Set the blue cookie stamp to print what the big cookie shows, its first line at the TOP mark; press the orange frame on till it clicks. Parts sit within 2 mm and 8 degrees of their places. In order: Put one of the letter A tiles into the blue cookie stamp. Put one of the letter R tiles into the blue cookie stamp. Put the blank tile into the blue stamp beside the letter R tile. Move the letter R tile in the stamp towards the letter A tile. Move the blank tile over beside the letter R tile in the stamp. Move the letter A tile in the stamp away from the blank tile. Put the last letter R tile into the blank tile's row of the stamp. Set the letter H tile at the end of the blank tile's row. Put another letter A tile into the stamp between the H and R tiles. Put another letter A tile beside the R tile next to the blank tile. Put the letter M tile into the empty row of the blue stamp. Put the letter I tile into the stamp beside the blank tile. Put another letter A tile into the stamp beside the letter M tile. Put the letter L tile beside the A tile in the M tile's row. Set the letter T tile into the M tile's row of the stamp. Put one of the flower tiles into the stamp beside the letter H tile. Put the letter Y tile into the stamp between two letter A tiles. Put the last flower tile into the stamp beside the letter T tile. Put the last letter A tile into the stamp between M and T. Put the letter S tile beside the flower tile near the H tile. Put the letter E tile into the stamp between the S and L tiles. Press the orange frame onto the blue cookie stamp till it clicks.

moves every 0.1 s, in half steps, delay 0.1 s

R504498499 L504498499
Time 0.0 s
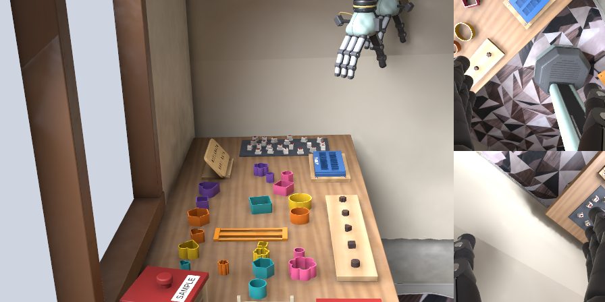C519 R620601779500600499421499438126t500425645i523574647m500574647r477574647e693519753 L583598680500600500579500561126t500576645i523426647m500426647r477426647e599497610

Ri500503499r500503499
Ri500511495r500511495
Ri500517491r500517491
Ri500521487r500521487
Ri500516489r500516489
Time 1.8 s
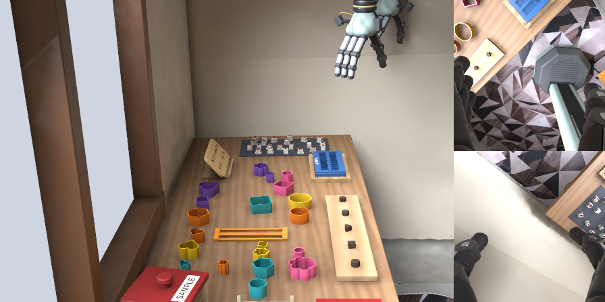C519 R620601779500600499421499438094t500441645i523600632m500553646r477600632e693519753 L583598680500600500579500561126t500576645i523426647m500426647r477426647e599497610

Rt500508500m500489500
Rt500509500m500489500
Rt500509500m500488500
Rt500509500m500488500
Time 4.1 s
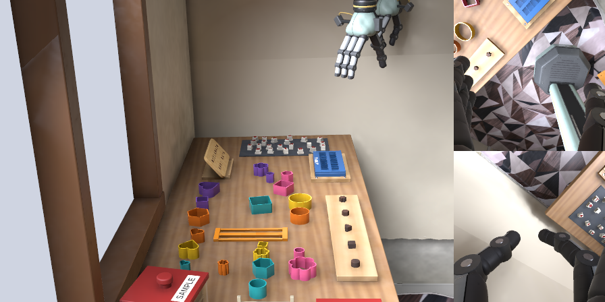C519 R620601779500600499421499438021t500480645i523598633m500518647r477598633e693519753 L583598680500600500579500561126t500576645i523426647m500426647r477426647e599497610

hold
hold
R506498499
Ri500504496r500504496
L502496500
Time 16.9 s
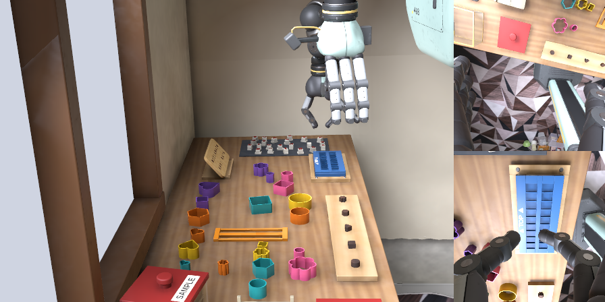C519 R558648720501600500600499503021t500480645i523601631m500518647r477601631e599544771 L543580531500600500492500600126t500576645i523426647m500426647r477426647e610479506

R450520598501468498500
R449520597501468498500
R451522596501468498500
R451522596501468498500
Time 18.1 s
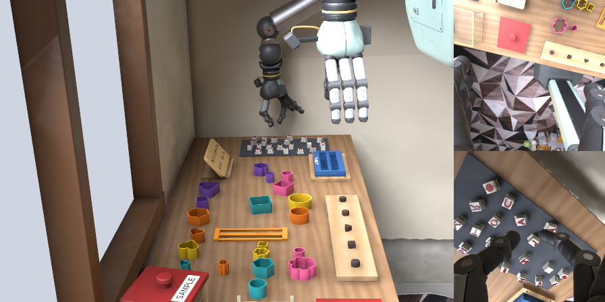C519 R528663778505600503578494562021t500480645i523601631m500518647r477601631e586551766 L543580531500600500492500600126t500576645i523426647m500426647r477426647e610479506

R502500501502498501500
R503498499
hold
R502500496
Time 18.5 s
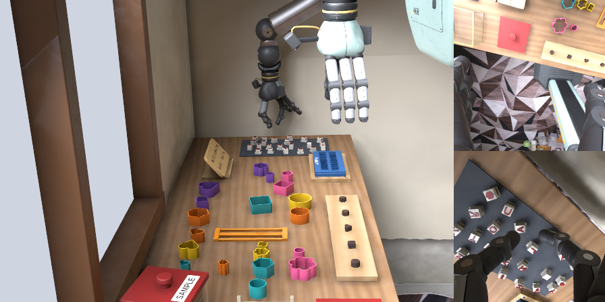C519 R527664780504600504577494564021t500480645i523601631m500518647r477601631e585551766 L543579531500600500492500600126t500576645i523426647m500426647r477426647e610479506

R501510489500502500500
R500522482
R501528480500502500500
R501528480502504501500
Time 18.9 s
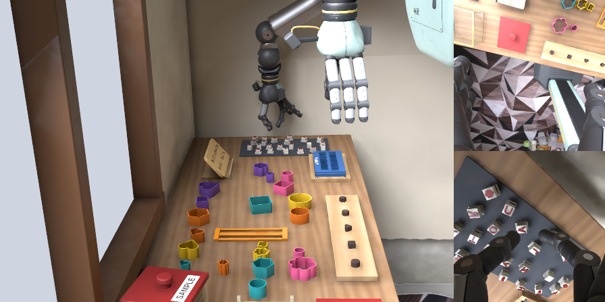C519 R527667778504600504577494563021t500480645i523601631m500518647r477601631e584553765 L543580531500600500492500600126t500576645i523426647m500426647r477426647e610479506

R502528487
R501524494500500500500
R503518499
R503512499t500502500i500502498m500498500r500502498
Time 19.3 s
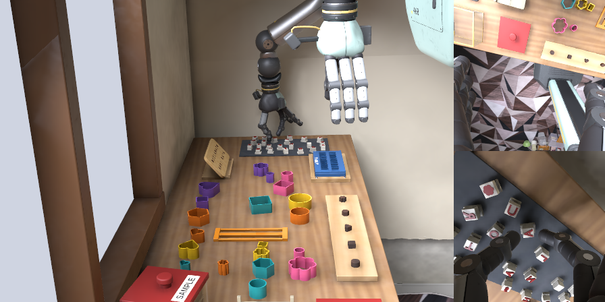C519 R527674775505600504578494562021t500480645i523601631m500518647r477601631e582556763 L543580531500600500492500600126t500576645i523426647m500426647r477426647e610479506

R501506498t500505500m500495500
R501502498m500495500
Rt500501500i500502498m500499500r500502498
Rt500504499i500500499m500494498r500500499
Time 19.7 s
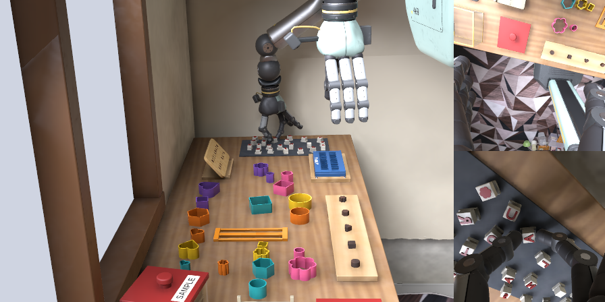C519 R527676775505600504578494562016t500483645i523601631m500516647r477601631e581557763 L543580531500600500492500600126t500576645i523426647m500426647r477426647e610479506

Ri500498502m500493497r500498502
Rt500504499i500497503r500497503
R503492499i500497502r500497502
R503486499t500504499i500497502m500495499r500497502
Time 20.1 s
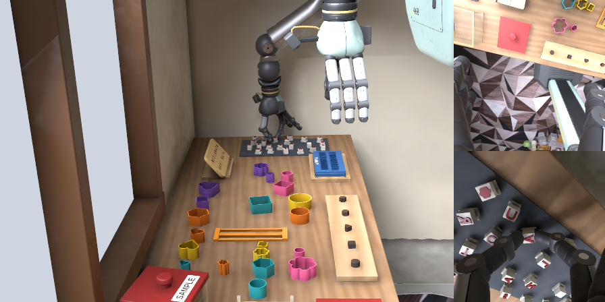C519 R527676775505600504578494562011t500484645i523597634m500513646r477597634e581557763 L543580531500600500492500600126t500576645i523426647m500426647r477426647e610479506

R501476498i500497502r500497502
R503466495i500495503r500495503
R514454476497506501500
R529448452496514500500i500495503m500494498r500495503
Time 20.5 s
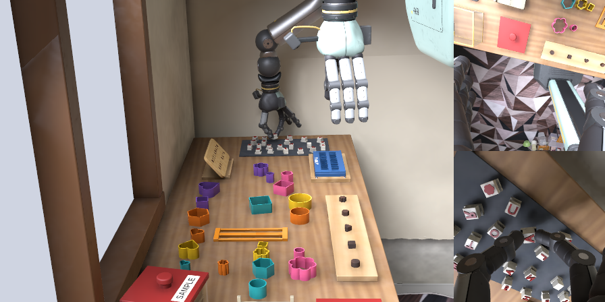C519 R527672775504600504578494562011t500485645i523593637m500513647r477593637e583555764 L543580531500600500492500600126t500576645i523426647m500426647r477426647e610479506

R542460422494522499500i500496503r500496503
R553480399492528498500
R560492391489530499500
R562498390488530501500
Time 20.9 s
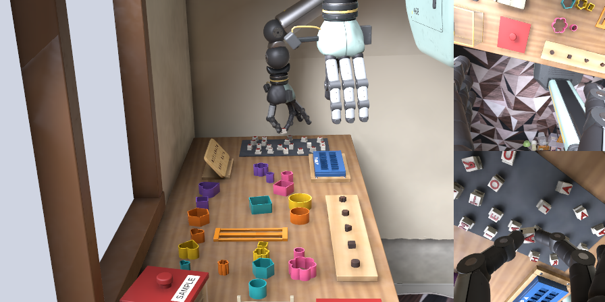C519 R535664759505600499587496550011t500485645i523588640m500513647r477588640e592549768 L543579531500600500492500600126t500576645i523426647m500426647r477426647e610479506

R560500389490532502500
R560500391490532502500
R560498391488530501500
R560498389487530503500
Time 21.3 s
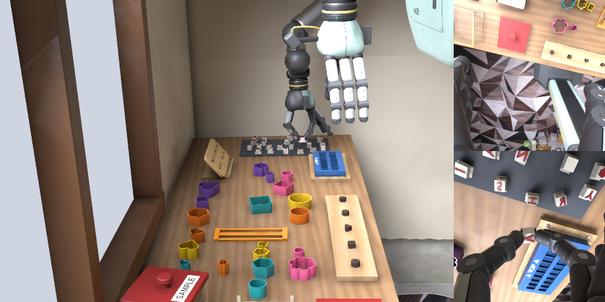C519 R548664735503600491596500528011t500485645i523587641m500513647r477587641e598547770 L543580531500600500492500600126t500576645i523426647m500426647r477426647e610479506

R560500391489530504500
R558500395491530504500
R551502407492526503500
R542504427494522504500
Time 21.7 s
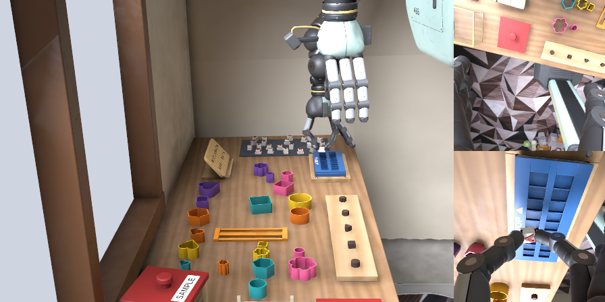C519 R560664711498599483600503506011t500485645i523587641m500513647r477587641e600548770 L543580531500600500492500600126t500576645i523426647m500426647r477426647e610479506

R530508450495514502500e487512495
R517510471497508501500e484508496
R506506488
hold
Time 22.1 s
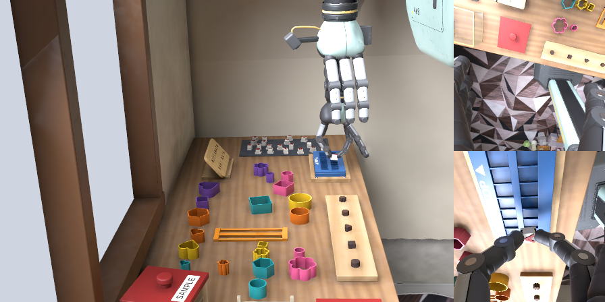C519 R566666699494598481600505493011t500485645i523587641m500513647r477587641e597550769 L543580531500600500492500600126t500576645i523426647m500426647r477426647e610479506

R503500499497500501500
hold
hold
R502510501501498498500
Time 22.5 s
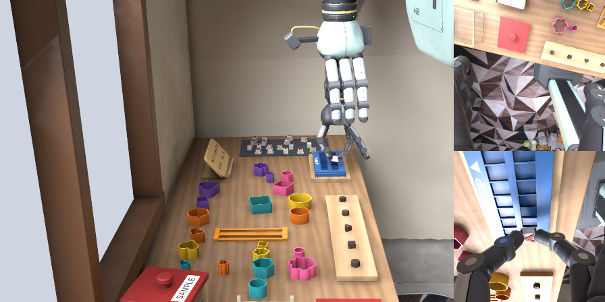C519 R567666699493598480600505493011t500485645i523587641m500513647r477587641e597551770 L543580531500600500492500600126t500576645i523426647m500426647r477426647e610479506

R500520500
R501518498
R502510501
R502504501500500500500
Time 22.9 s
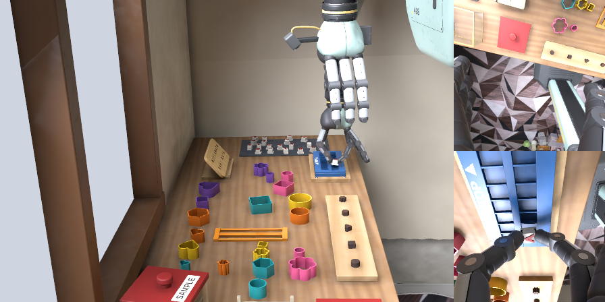C519 R567669699495598480600504494011t500485645i523587641m500513647r477587641e596552769 L543580531500600500492500600126t500576645i523426647m500426647r477426647e610479506

R502502501
R504500502
R505500503504500497500
R502504496521502490500
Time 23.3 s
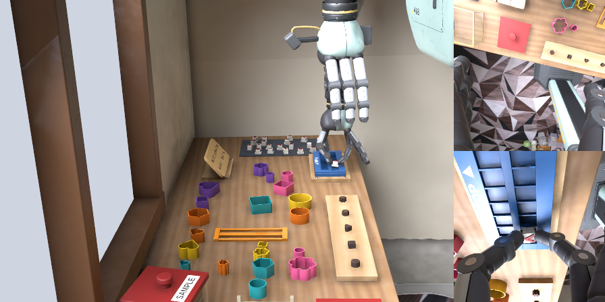C519 R567670699495598480600504494011t500485645i523587641m500513647r477587641e596553769 L543580531500600500492500600126t500576645i523426647m500426647r477426647e610479506

R496508491536502482500t500503499i500501499m500496499r500501499
R495504493529502488500t500501500i500500499m500499500r500500499
Rt500499500i500500501m500501500r500500501
R502500501
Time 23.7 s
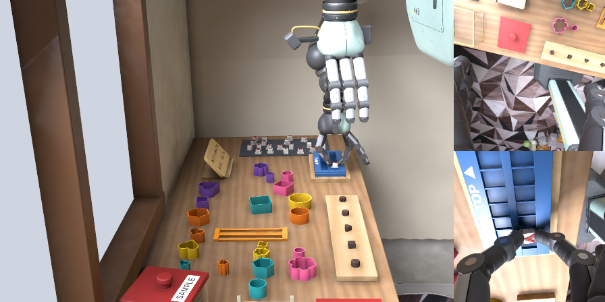C519 R567671698503600497600496493011t500485645i523587641m500513647r477587641e583561762 L543580531500600500492500600126t500576645i523426647m500426647r477426647e610479506

Rt500498500m500500499
Rt500498500i500499500m500501500r500499500
Rt500496500m500503500
Rt500495500m500503500
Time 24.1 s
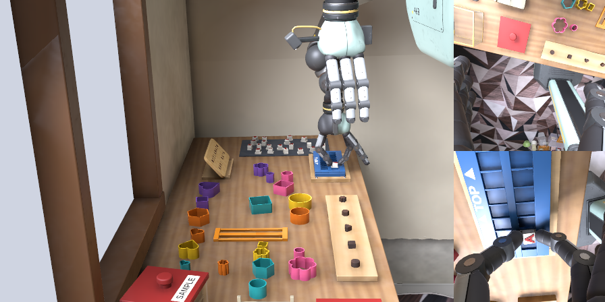C519 R567671698503600498600496492014t500483645i523587641m500515646r477587641e582561762 L544579531500600500492500600126t500576645i523426647m500426647r477426647e610479506

hold
Rt500495501
hold
R502498501
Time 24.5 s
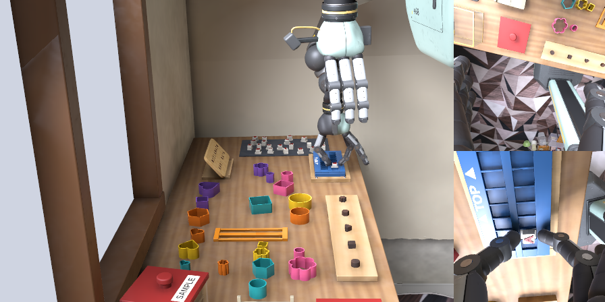C519 R567671698504600499600496492020t500480644i523587641m500517646r477587641e582561762 L543580531500600500492500600126t500576645i523426647m500426647r477426647e610479506

hold
R503496499
R503492499t500500501
Rt500502500i500506496m500501500r500506496
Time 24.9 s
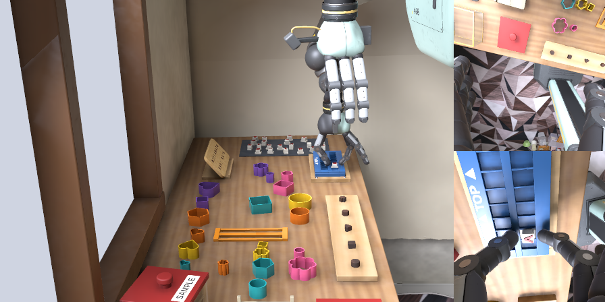C519 R567671698504600499600496492022t500478645i523587641m500517646r477587641e582561762 L543580531500600500492500600126t500576645i523426647m500426647r477426647e610479506

Ri500510493r500510493
Ri500511492r500511492
Ri500509493r500509493
R500496500i500507495r500507495
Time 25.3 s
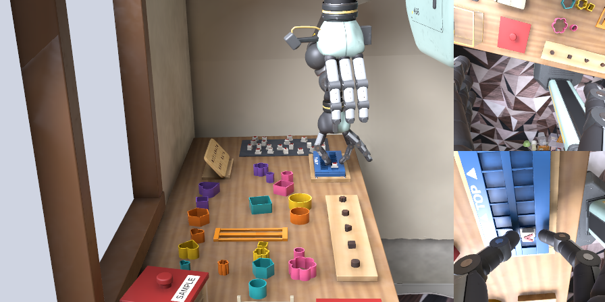C519 R567670698504600498600496492021t500479645i523596634m500518647r477596634e582561762 L543580531500600500492500600126t500576645i523426647m500426647r477426647e610479506

R500484500
R499474502500502500500i500502498r500502498
R488478519500518500500
R471490539500538500500i500501499r500501499
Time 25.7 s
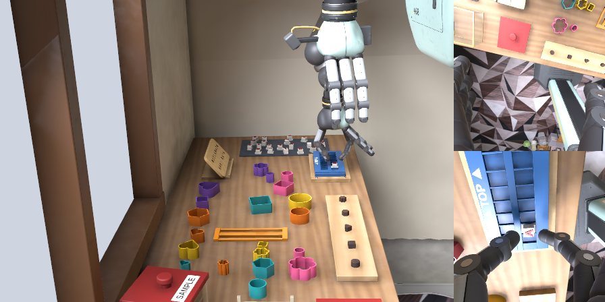C519 R566667699504600498599496490021t500479645i523601631m500518647r477601631e582559763 L543580531500600500492500600126t500576645i523426647m500426647r477426647e610479506

R451496565500560500500i500502498r500502498
R437498585500576500500
R430498590500584500500i500504496r500504496
R430498590500586500500i500504496r500504496
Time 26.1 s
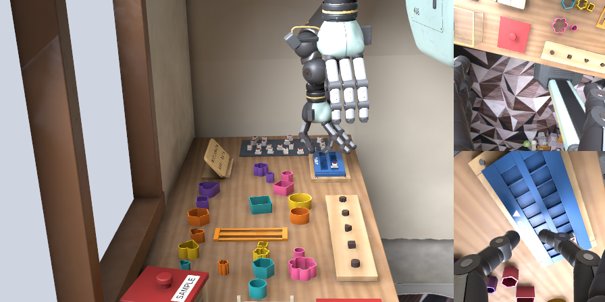C519 R554666714503600497583496445021t500479645i523599632m500518647r477599632e589554766 L543580531500600500492500600126t500576645i523426647m500426647r477426647e610479506

R432498589500584500500
R432498591500584500500
R430498590502584501500
R430498590502586501500
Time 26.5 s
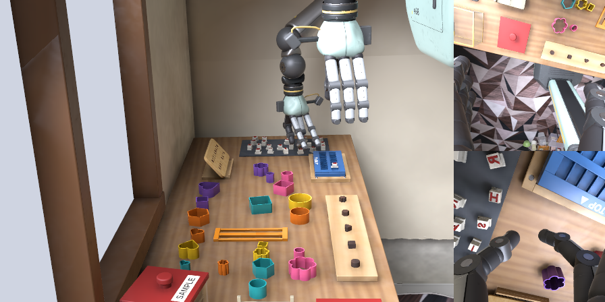C519 R541666731501600495541495409021t500479645i523599632m500518647r477599632e591551768 L543580531500600500492500600126t500576645i523426647m500426647r477426647e610479506

R431498588500584500500
R431498588500584500500e471506487
R432498589501584503500
R431498588501584503500
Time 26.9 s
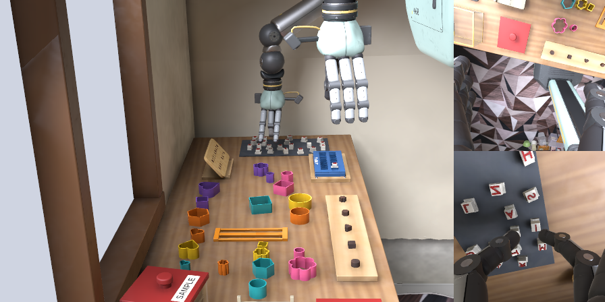C519 R523666754498600495469495405021t500479645i523599632m500518647r477599632e587552766 L543580531500600500492500600126t500576645i523426647m500426647r477426647e610479506

R441504576500572500500
R452510559502558501500
R470518541502538501500
R484524523502522501500
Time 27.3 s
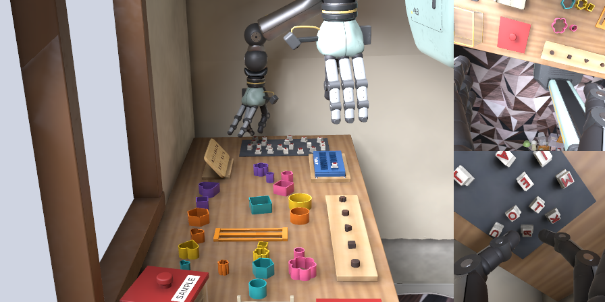C519 R512667768496600496430495429021t500479645i523599632m500518647r477599632e578557761 L543580531500600500492500600126t500576645i523426647m500426647r477426647e610479506

R493516510502510501500
hold
hold
hold
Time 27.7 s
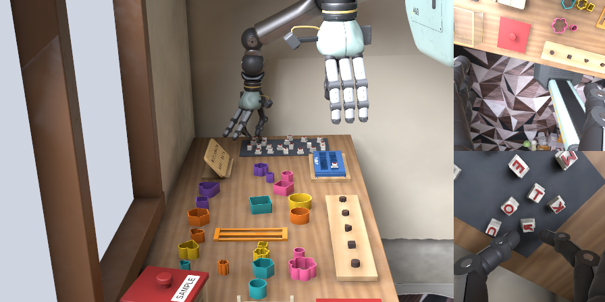C519 R509671772496600497423495437021t500479645i523599632m500518647r477599632e574560758 L543580531500600500492500600126t500576645i523426647m500426647r477426647e610479506

hold
R504510497
R504524496499502502500
R504524497
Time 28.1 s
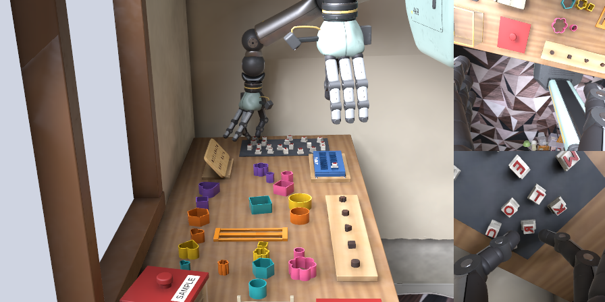C519 R510673771496600497423495437021t500479645i523599632m500518647r477599632e574561758 L543580531500600500492500600126t500576645i523426647m500426647r477426647e610479506

R503514499t500502500i500503497m500498500r500503497
Rt500506500m500495500
R504502497
Rt500502499m500499499
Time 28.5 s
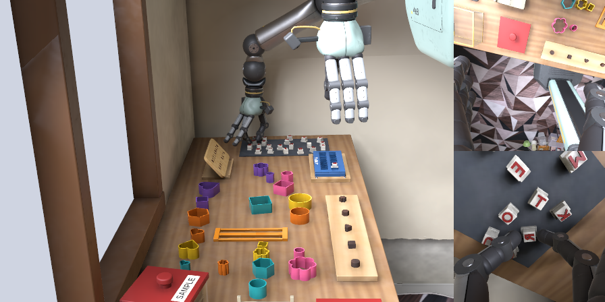C519 R510676771495600497422494438016t500482645i523599633m500516647r477598633e574563757 L543580531500600500492500600126t500576645i523426647m500426647r477426647e610479506

R501498498t500505498i500502498m500493498r500502498
Ri500499500r500499500
R501496498i500498502r500498501
R503492499i500498501r500499501
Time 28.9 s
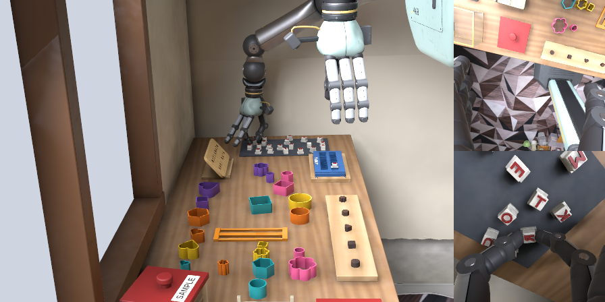C519 R510676771495600497422494437011t500485644i523596635m500513646r477595635e574563757 L543580531500600500492500600126t500576645i523426647m500426647r477426647e610479506

R503486499t500504499r500501500
R503476499r500501499
R504464496500496500500i500502499
R518454482503482499500r500498501
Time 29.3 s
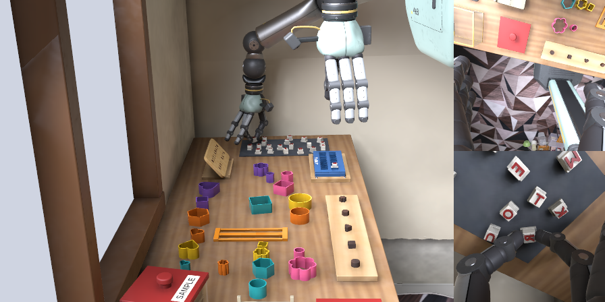C519 R510673771495600497422494437011t500485645i523591639m500513646r477594637e575561758 L543580531500600500492500600126t500576645i523426647m500426647r477426647e610479506

R535450466504464500500r500496502
R554462447505440503500
R568478431505422503500r500495503
R576492424505416503500
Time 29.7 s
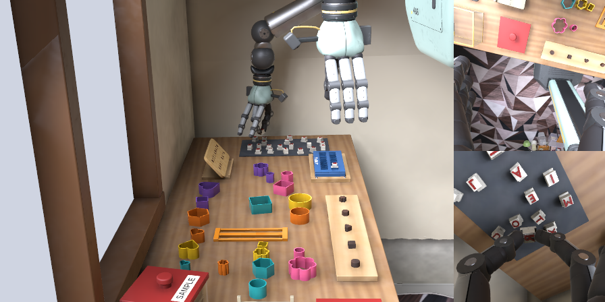C519 R516665764495600498442496419011t500485645i523594637m500513646r477590638e584554765 L543580531500600500492500600126t500576645i523426647m500426647r477426647e610479506

R575498423504416504500
R573500423504416506500
R575500423503414508500
R576498426501414507500
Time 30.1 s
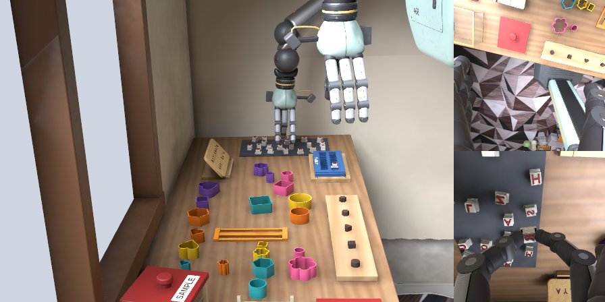C519 R534664746491600499511500401011t500485645i523594637m500513646r477587641e595548769 L543580531500600500492500600126t500576645i523426647m500426647r477426647e610479506

R576498426499414506500
R574500425499416506500
R574500425498414508500
R573498427496414507500
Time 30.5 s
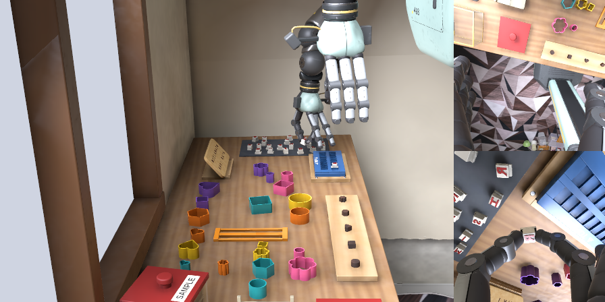C519 R550664729489599492569502427011t500485645i523594637m500513646r477587641e603544771 L543580531500600500492500600126t500576645i523426647m500426647r477426647e610479506

R572498429495416506500
R562502439493428505500
R549506451494442504500
R533508465496460503500
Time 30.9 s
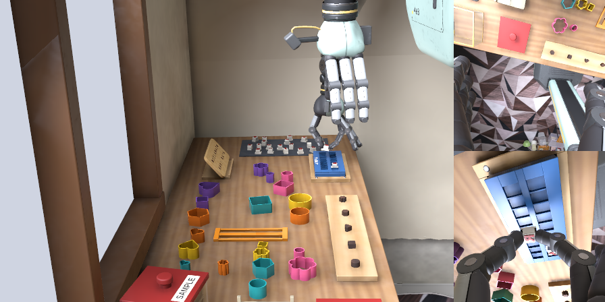C519 R564664715491598483597505477011t500485645i523594637m500513646r477587641e606543772 L543580531500600500492500600126t500576645i523426647m500426647r477426647e610479506

R522510480497476501500
R509506491
R504502497500496500500
hold
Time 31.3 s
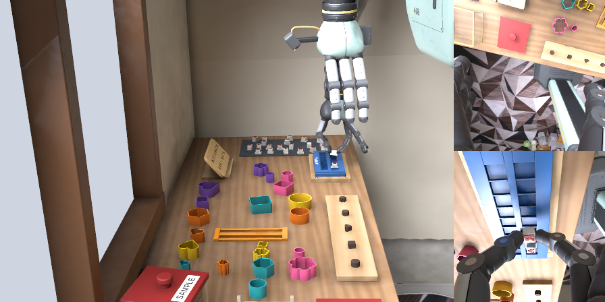C519 R568666711493598480600505492011t500485645i523594637m500513646r477587641e605544772 L543580531500600500492500600126t500576645i523426647m500426647r477426647e610479506

hold
R500510500499502497500
R500520500498502495500
R500518500
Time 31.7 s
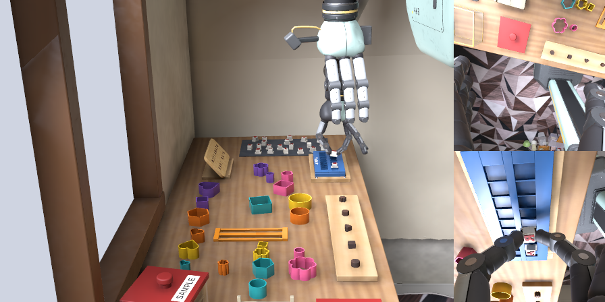C519 R568668711495598480600504492011t500485645i523594637m500513646r477587641e604545772 L543580531500600500492500600126t500576645i523426647m500426647r477426647e610479506

R500512500
hold
R504502502
R504500504
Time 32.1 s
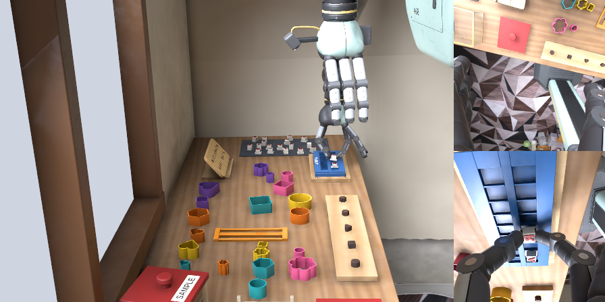C519 R567670711496598479600503492011t500485645i523594637m500513646r477587641e603547771 L543580531500600500492500600126t500576645i523426647m500426647r477426647e610479506

R505500503504500497500
R502504496521502490500
R498506490534502486500t500503499i500499500m500495498
R496502491528500489500t500501500i500499500m500499500
